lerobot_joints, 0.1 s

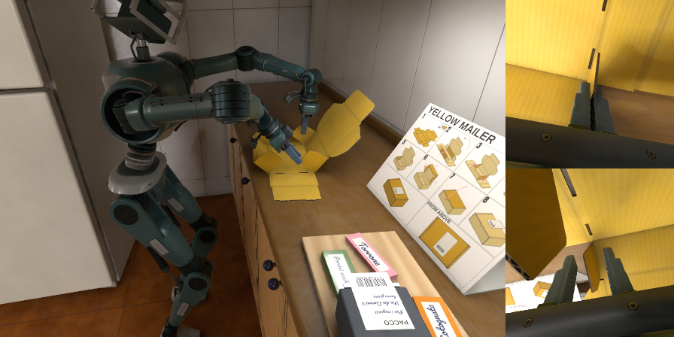R joints 105 29 -118 115 -130 71 -79, 517 -107 62, 66 -6 -75, 5 100 -4, 34. L joints 99 16 -109 60 -71 84 -140, 570 120 65, -8 0 -100, 0 100 0, 2. Torso joints 402. Base. Camera 368 -1049 552, 0 87 -49, 100 -1 -2
{"right_j1.pos": 105.2, "right_j2.pos": 28.9, "right_j3.pos": -117.5, "right_j4.pos": 115.0, "right_j5.pos": -129.8, "right_j6.pos": 70.9, "right_j7.pos": -79.3, "right_grip.pos": 31, "left_j1.pos": 99.2, "left_j2.pos": 16.5, "left_j3.pos": -108.8, "left_j4.pos": 59.9, "left_j5.pos": -71.0, "left_j6.pos": 84.4, "left_j7.pos": -139.8, "left_grip.pos": 2, "t1.pos": 402.3, "forward.pos": 0.0, "left.pos": 0.0, "turn_left.pos": 0.0}

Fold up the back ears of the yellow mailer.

{"right_j1.pos": 106.3, "right_j2.pos": 33.6, "right_j3.pos": -116.2, "right_j4.pos": 120.6, "right_j5.pos": -123.6, "right_j6.pos": 68.7, "right_j7.pos": -82.4, "right_grip.pos": 31, "left_j1.pos": 103.3, "left_j2.pos": 23.4, "left_j3.pos": -112.2, "left_j4.pos": 78.1, "left_j5.pos": -79.1, "left_j6.pos": 72.4, "left_j7.pos": -127.8, "left_grip.pos": 0, "t1.pos": 402.4, "forward.pos": 0.0, "left.pos": 0.1, "turn_left.pos": 0.0}
